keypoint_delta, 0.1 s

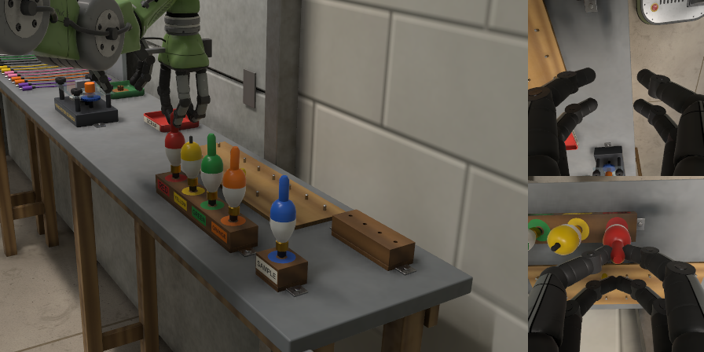R -133 360 1205, 0 100 0, -53 0 85, 7, tips 18 -9 146, 18 13 146, -18 4 143, -18 -5 143. L -260 322 1299, 0 100 0, -91 0 -41, 42, tips 19 29 147, 18 -29 147, -18 -29 146, -18 29 147. Base. Camera 500, 1 36 93, 100 -2 0

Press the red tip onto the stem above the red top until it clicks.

R500500500497500506504500495t500533478i500454466m500463470r500537470 L500500500504500502496501498t500501500i500500500m500501500r500500500 B500500500
